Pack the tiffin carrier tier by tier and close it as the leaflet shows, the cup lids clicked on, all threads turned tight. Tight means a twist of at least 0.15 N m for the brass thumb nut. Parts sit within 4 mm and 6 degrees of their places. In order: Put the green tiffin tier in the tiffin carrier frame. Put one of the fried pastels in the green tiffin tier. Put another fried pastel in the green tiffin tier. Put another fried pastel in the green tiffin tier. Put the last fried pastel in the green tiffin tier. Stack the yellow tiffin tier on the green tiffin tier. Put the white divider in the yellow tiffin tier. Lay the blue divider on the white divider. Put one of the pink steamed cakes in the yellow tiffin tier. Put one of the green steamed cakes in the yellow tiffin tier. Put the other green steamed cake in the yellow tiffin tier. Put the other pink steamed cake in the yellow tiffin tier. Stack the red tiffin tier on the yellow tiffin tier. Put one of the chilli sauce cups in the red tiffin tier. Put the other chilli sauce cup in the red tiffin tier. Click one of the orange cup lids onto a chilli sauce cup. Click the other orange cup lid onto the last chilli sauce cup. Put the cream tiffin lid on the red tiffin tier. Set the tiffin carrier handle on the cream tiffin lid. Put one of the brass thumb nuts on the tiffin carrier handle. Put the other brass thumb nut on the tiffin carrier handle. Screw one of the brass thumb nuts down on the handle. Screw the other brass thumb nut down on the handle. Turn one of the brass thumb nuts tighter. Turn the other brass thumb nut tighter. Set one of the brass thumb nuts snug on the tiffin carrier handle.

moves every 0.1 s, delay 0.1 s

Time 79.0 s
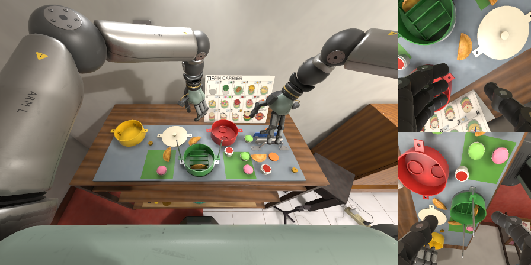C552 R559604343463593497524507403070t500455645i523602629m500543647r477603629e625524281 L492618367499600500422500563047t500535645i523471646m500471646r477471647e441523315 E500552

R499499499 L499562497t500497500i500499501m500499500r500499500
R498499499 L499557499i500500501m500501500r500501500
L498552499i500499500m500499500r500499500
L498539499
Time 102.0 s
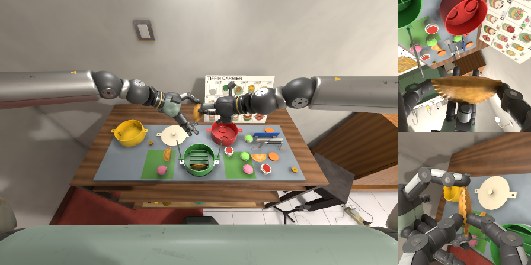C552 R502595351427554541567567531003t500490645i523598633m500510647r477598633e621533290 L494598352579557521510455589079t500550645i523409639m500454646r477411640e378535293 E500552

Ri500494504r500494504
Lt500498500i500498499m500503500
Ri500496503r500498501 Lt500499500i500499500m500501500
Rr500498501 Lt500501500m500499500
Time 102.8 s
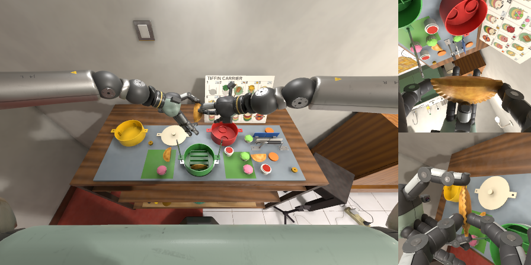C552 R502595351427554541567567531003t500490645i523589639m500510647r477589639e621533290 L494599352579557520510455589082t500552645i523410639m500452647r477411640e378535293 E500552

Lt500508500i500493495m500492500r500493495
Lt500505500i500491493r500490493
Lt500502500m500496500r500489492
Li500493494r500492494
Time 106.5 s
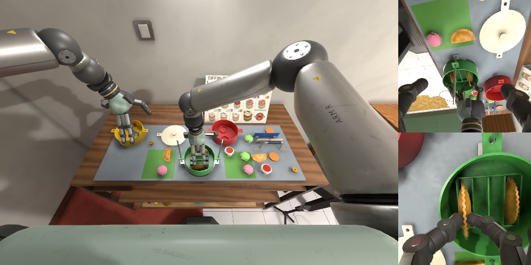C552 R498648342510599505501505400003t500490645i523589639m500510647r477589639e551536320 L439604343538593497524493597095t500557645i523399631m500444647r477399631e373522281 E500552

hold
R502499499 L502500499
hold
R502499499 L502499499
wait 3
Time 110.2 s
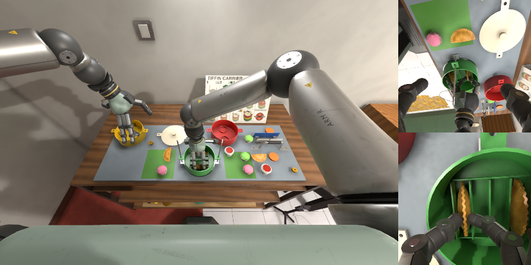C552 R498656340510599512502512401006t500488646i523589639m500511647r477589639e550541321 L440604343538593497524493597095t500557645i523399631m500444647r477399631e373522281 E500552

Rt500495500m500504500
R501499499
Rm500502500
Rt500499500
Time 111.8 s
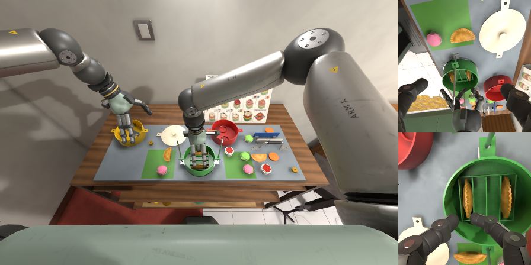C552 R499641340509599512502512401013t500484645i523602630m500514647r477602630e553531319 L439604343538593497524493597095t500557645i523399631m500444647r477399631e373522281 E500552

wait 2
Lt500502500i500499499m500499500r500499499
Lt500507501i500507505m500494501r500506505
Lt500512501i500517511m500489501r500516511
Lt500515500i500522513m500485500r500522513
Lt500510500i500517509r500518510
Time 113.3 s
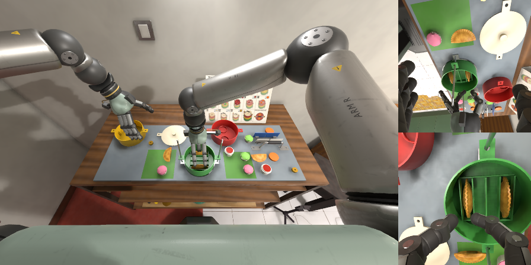C552 R500639340509599512502512401018t500481645i523602629m500517646r477602629e555530319 L440605343537593497521495598124t500572645i523431647m500431647r477430647e374523282 E500552

R524454501499497505500t500488500m500512500e539471488 L511524498493475506500t500491500i500510500m500511500r500510500
R528447500498496505500t500488500m500512500e543469483 L512528497491470507500t500493500i500511500m500511500r500510500
R531444500498496506500t500487500m500512500e547471478 L512531497491468508500t500494499i500511500m500511500r500511500
R534446501497496507500t500487500m500512500e550476474 L512532497492467508500t500494499i500511500m500511500r500512500
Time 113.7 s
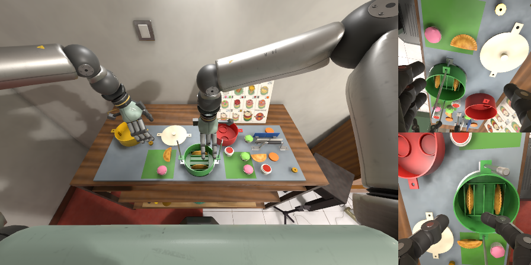C552 R509621341502599511505511401044t500469645i523602629m500530646r477602629e572518314 L443616343530596499485506599099t500561646i523443647m500444647r477443647e376526287 E500552

R543459502497495509500m500509500e558488472 L512532498493466507500t500493499i500511500m500511500r500512500
R555480503496493511500e568505469 L512532498494466507500t500492500i500511500m500511500r500512500
R563494503496492513500e569518466 L512532498495466508500t500491500i500512500m500512500r500512500
R567499503497492515500e565523461 L512533498495465508500t500490500i500512500m500512500r500512500
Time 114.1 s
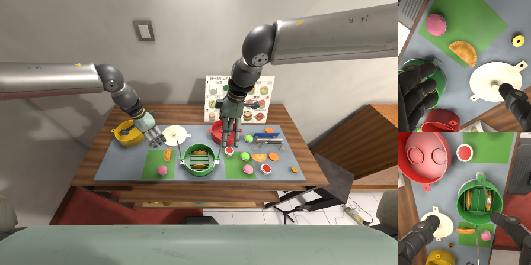C552 R527604342488599506512507401067t500457645i523602629m500542646r477602629e598513301 L448630343519598500438512578080t500554645i523456647m500457647r477457647e383532296 E500552

R562500503498493513500 L512531498497465507500t500490500i500510500m500506500r500506500
R554501502498493512500 L511532497498465507500t500490500i500505500m500505500r500505500
R540501501499495509500 L509530497498467507500t500490500i500504500m500504500r500504500
R525500501499497505500 L507526498499472506500t500490500e523516516
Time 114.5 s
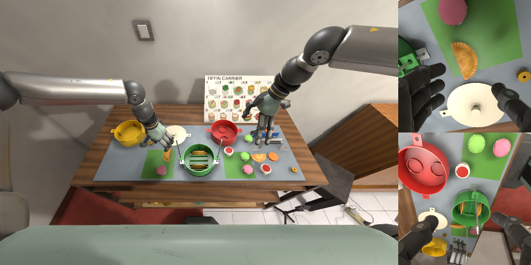C552 R552604343467594499522506403069t500456645i523602629m500542646r477602629e621522285 L452645342508600501407507535059t500544645i523468647m500466647r477467647e391540305 E500552

R512499501500498502500 L505520499500478504500t500499500r500501500e517511511
R503499500 L503512498500486502500t500497499i500503499m500503499r500503499
L501505499500493501500t500498500i500500499m500501500r500501500
L500501499t500495500
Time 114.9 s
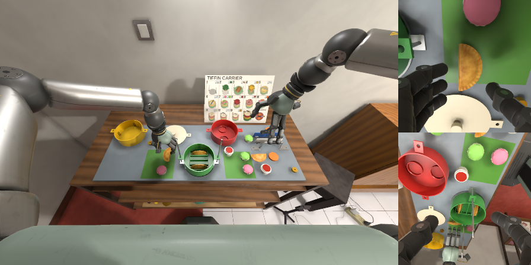C552 R560604344462593497525507403069t500456645i523602629m500542646r477602629e626525281 L455654342501600500400501503050t500537645i523470647m500470647r477470647e398545310 E500552

R499499498 Lt500499500i500499500
L499499498500500500500t500496499i500502500m500502499r500502499
Lt500498500i500500501m500499500r500499500
Lt500498500m500501500r500501500
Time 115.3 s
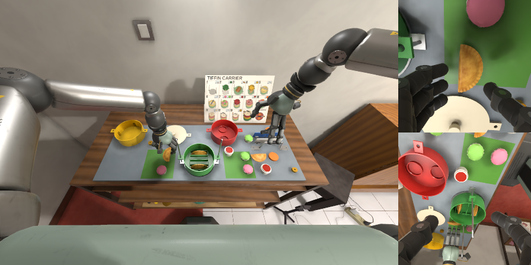C552 R560604344463593497525507403069t500456645i523602629m500542646r477602629e626525281 L455654342500600500400500501045t500533645i523471646m500471646r477471646e399545310 E500552

Lm500499500r500499500
Lt500499500
R498499498 L498499499r500499500
L497499499
R498500499
L499500499
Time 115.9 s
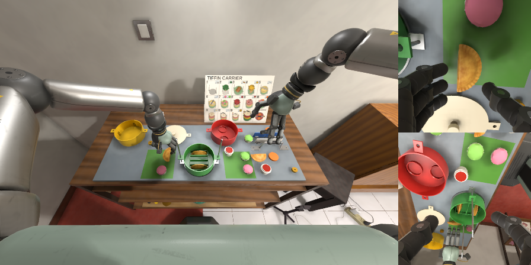C552 R559604343463593497525507403069t500456645i523602629m500542646r477602629e626525281 L454654342500600500400500501044t500532645i523470647m500470646r477470646e398545310 E500552

R499499499
L500500499
L499505498
L499511498
L499518498
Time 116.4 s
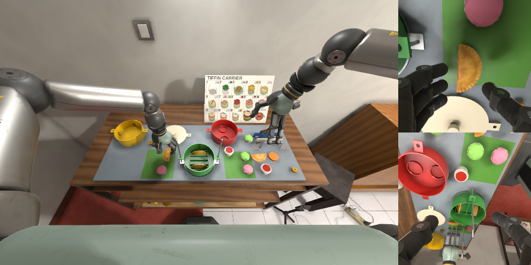C552 R559604344463593497525507403069t500456645i523602629m500542646r477602629e625525281 L454655342500600500400500501044t500532645i523470647m500470646r477470646e398546310 E500552

L499522499
L499519499
L499513499
L500506499
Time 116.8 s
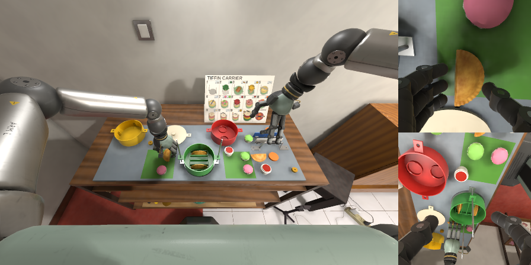C552 R559604344463593497525507403069t500456645i523602629m500542646r477602629e625525281 L454663341500600500400500501044t500532645i523470647m500470646r477470646e400551311 E500552

hold
hold
hold
Lt500497500i500504499m500503500r500503500
Lt500495500i500506499m500505500r500505500
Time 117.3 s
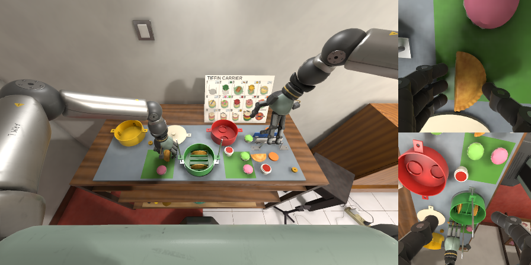C552 R559604344463593497525507403069t500456645i523602629m500542646r477602629e625525281 L454665341500600500400500501044t500532645i523470647m500470646r477470646e400552311 E500552

Li500505500
Lt500495500i500504500m500505500r500504500
Lt500495500i500504500m500505500r500504500
Lt500495500i500505500r500504500
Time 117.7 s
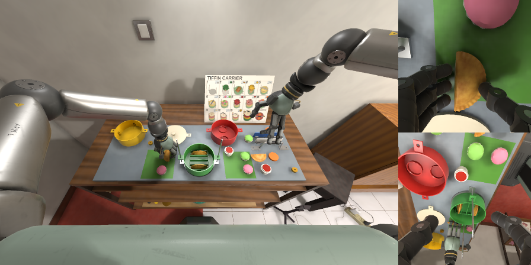C552 R559604344463593497525507403069t500456645i523602629m500542646r477602629e625525281 L454665341500600500400500501033t500527645i523476646m500476646r477475646e400552311 E500552

Lt500495500i500505500m500504500r500504500
Lt500495500i500504500m500504500r500504500
Lt500495500i500505500m500504500r500504500
Lt500495500i500499500m500500501r500504500
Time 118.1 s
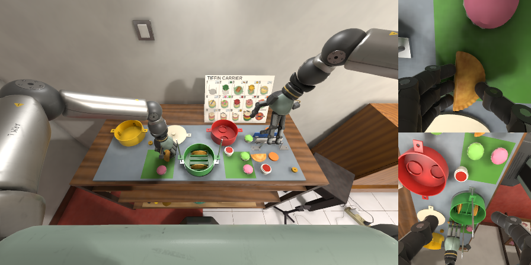C552 R559604344463593497525507403069t500456645i523602629m500542646r477602629e625525281 L454665341500600500400500501024t500522645i523480647m500480647r477479646e400552311 E500552

L499500499t500495500i500499500m500499500r500499500
Lt500499500i500502500m500501500r500501500
Lt500497499m500504499
Li500504499m500503499r500503499
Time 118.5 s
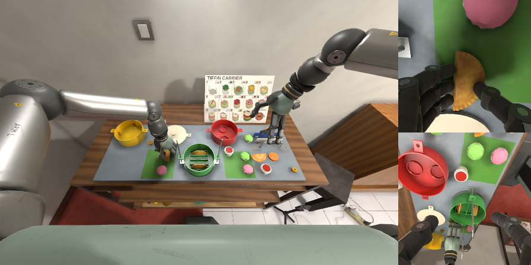C552 R559604344463593497525507403069t500456645i523602629m500542646r477602629e625525281 L454665342500600500400500501023t500520645i523480647m500480647r477479647e400552311 E500552

Lt500496498m500503499
hold
hold
hold
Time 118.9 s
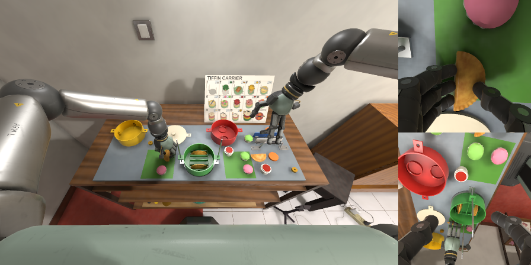C552 R559604344463593497525507403069t500456645i523602629m500542646r477602629e625525281 L454665342500600500400500501021t500520644i523482647m500481647r477481646e400552311 E500552

L499501497500496500500
L499501495500492500500
L499501493500489500500
L500501492500487499500
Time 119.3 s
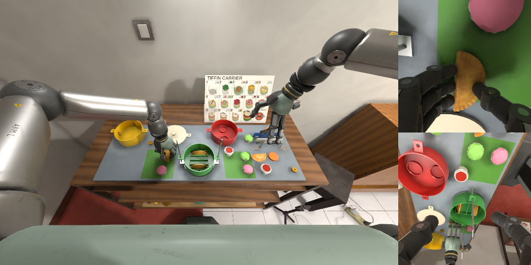C552 R559604344463593497525507403069t500456645i523602629m500542646r477602629e625525281 L454665341500600500400500493020t500519644i523482647m500481646r477481646e399553311 E500552

L500501491500486499500e498502499
L499501491500486500500
L499501492500488500500
L499501494500490500500
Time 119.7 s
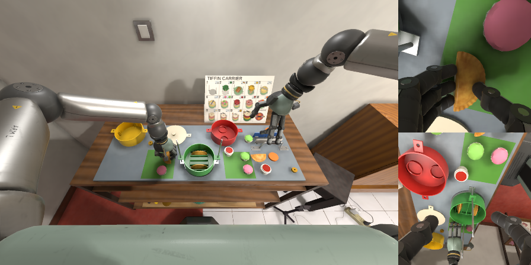C552 R559604344463593497525507403069t500456645i523602629m500542646r477602629e625525281 L454665338500600501404500473020t500519644i523482646m500481646r477481646e398554310 E500552

L499501496500494500500
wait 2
Lt500499500
Li500501500m500501500r500501500
Lt500501500i500499500m500499500r500499500
hold
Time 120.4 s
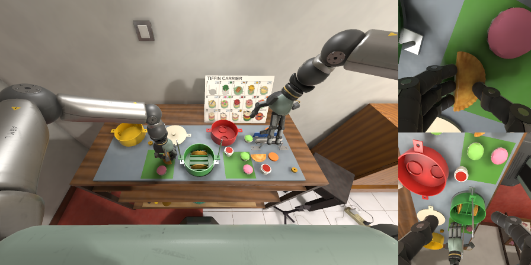C552 R559604344463593497525507403069t500456645i523602629m500542646r477602629e625525281 L454665337500600501406500467020t500519644i523482646m500481646r477481646e397554310 E500552

Lt500501500i500499500m500498500r500499500
Lt500502500i500498500r500498500
Lt500504500i500497500m500497500r500497500
Lt500509500i500492500m500493500r500493500
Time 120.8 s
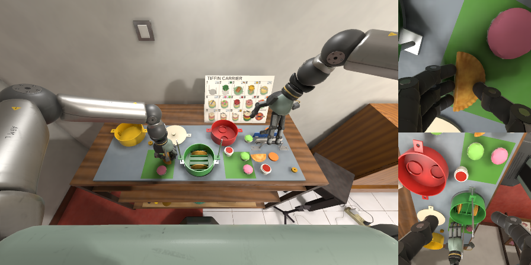C552 R559604344463593497525507403069t500456645i523602629m500542646r477602629e625525281 L454665337500600501406500467023t500520644i523480647m500479647r477479646e397554310 E500552

Lt500514501i500491500m500491500r500492500
hold
Lt500506501
Lt500501500i500498500
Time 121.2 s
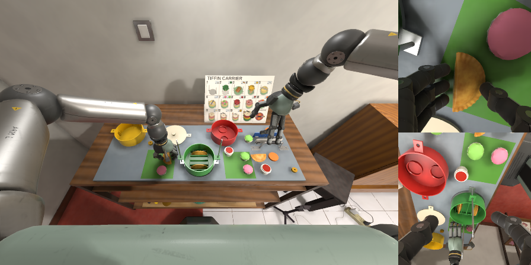C552 R559604344463593497525507403069t500456645i523602629m500542646r477602629e625525281 L454666337500600500406500466042t500531645i523472647m500472647r477472646e397555310 E500552

L500498499
L500494499
L499488499
L499482499
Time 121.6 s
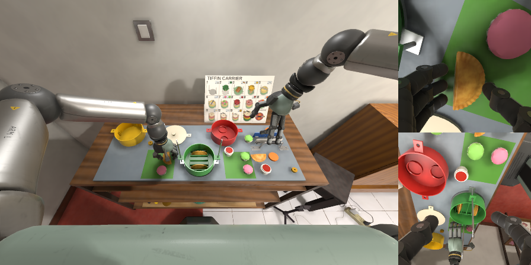C552 R559604344463593497525507403069t500456645i523602629m500542646r477602629e625525281 L454664336500600501406500466045t500532645i523470647m500470647r477470646e397554310 E500552

L499478499
L500479499
L500484499
L500490499
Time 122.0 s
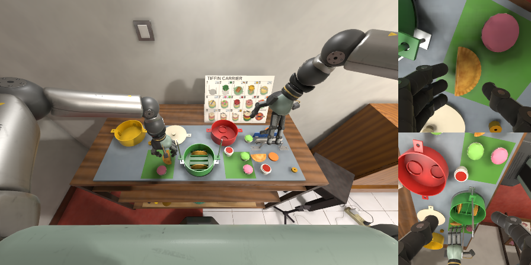C552 R559604344463593497525507403069t500456645i523602629m500542646r477602629e626525281 L454656337500600501406500466045t500532645i523470647m500470647r477470646e395550309 E500552

hold
hold
L499500499
L499499499
L499495499
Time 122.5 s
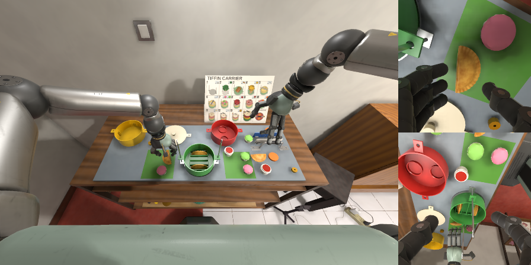C552 R559604344463593497525507403069t500456645i523602629m500542646r477602629e626525281 L454654336500600501406500466045t500532645i523470647m500470647r477470646e395549308 E500552

L499490499
L499488499
L500489499
L500493499
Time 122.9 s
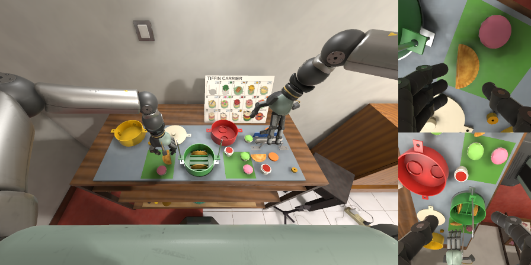C552 R559604344463593497525507403069t500456645i523602629m500542646r477602629e626525281 L454651337500600501406500467045t500532645i523470647m500470647r477470646e394547308 E500552

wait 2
Li500499500r500499500
Lt500506503i500490502m500494502r500488502
Lt500520504i500470502m500479503r500466502
Lt500534502i500450496m500465502r500447494
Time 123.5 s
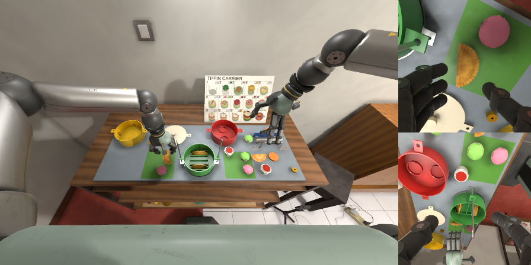C552 R559604344463593497525507403069t500456645i523602629m500542646r477602629e626525281 L454649337500600501406500466046t500533645i523468647m500469647r477468647e394546308 E500552

Lt500534499i500443484m500464498r500440481
Lt500528496i500463486m500475496r500461483
Li500480489
Li500489492r500492493
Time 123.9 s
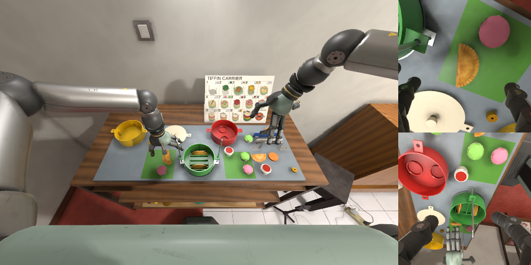C552 R559604344463593497525507403069t500456645i523602629m500542646r477602629e625525281 L454649337500600501406500467118t500567647i523410639m500431648r477405636e394546308 E500552

Li500491493
L499498499t500500499m500502500
L499492499t500495500m500506500
L500485499t500492500m500509500e499489499
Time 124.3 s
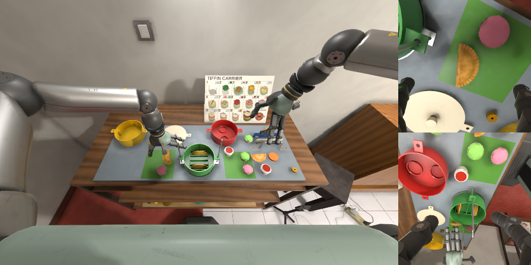C552 R559604344463593497525507403069t500456645i523602629m500542646r477602629e625525281 L454649337500600501406500467126t500574645i523399630m500427646r477398629e394546308 E500552

L500475499t500490500m500510500e500483498
L500468499t500490500m500510500e497479496
L500463499t500491500m500505500e500472495
L499463499m500505500e500470494
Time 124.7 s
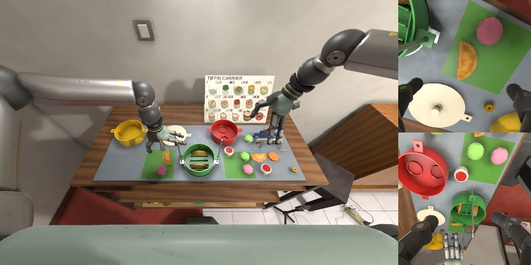C552 R559604344463593497525507403069t500456645i523602629m500542646r477602629e626525281 L454640337500600501406500467107t500564645i523398629m500439647r477398629e393539306 E500552

L499463499t500501501m500507501r500501501e502472494
L500463500500501500500t500488502i500503503m500528500r500503503e503469492
L500460504500505500500t500502499i500500499m500501500r500499500e505469492
L500458510499511500500t500499498i500499499m500494499e505477494
